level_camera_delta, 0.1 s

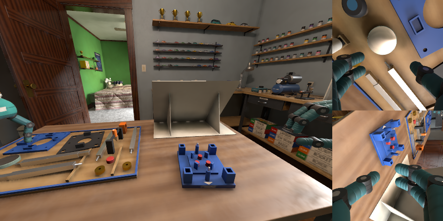R 312 126 229, -75 59 30, -55 -81 22, 22, tips 0 -20 146, 12 19 146, -12 19 146. L -500 207 300, 1 100 0, 43 0 90, 67, tips 0 43 146, 12 -42 147, -12 -41 147. Base. Head 19 17. Camera 285, 0 30 96, 100 0 0

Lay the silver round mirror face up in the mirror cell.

R500500500500500500499t500500499i500500500m500500500 L475503501500509501501t500500500i500500500m500500500 B500500500
